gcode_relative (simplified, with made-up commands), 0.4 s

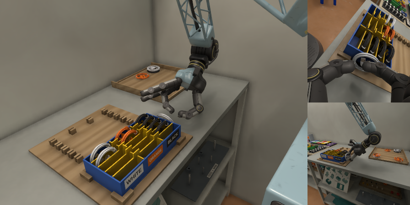R 531 -23 936, -12 80 -59, 84 40 36, 13, tips 0 -19 157, 30 125 157, 0 17 160, -30 125 157. Base. Camera 136 476 1339, 62 -62 -49, -73 -68 -5

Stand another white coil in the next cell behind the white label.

G91 G1 X6.8 Y5.8 Z13.0 A-7.9 B-8.6 C12.4 S13.2
